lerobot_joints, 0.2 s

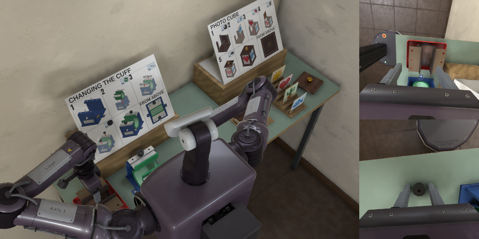R joints 81 56 -127 111 -49 -20 -42, 337 -257 15, 0 0 -100, -3 100 0, 42. L joints 122 51 -120 128 -74 12 77, 377 197 262, 0 0 -100, 100 5 0, 80. Torso joints 818. Base. Camera -400 411 1572, 50 -39 -77, -59 -80 2
{"right_j1.pos": 80.8, "right_j2.pos": 56.0, "right_j3.pos": -126.6, "right_j4.pos": 111.2, "right_j5.pos": -49.2, "right_j6.pos": -19.7, "right_j7.pos": -42.0, "right_grip.pos": 38, "left_j1.pos": 121.6, "left_j2.pos": 50.9, "left_j3.pos": -120.2, "left_j4.pos": 128.4, "left_j5.pos": -74.2, "left_j6.pos": 12.0, "left_j7.pos": 76.7, "left_grip.pos": 73, "t1.pos": 818.4, "forward.pos": 0.0, "left.pos": 0.0, "turn_left.pos": 0.0}

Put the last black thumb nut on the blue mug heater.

{"right_j1.pos": 80.8, "right_j2.pos": 56.0, "right_j3.pos": -126.6, "right_j4.pos": 111.2, "right_j5.pos": -49.2, "right_j6.pos": -19.7, "right_j7.pos": -42.0, "right_grip.pos": 20, "left_j1.pos": 121.5, "left_j2.pos": 50.9, "left_j3.pos": -120.2, "left_j4.pos": 128.4, "left_j5.pos": -74.2, "left_j6.pos": 12.0, "left_j7.pos": 76.7, "left_grip.pos": 73, "t1.pos": 818.4, "forward.pos": 0.1, "left.pos": -0.1, "turn_left.pos": 0.0}
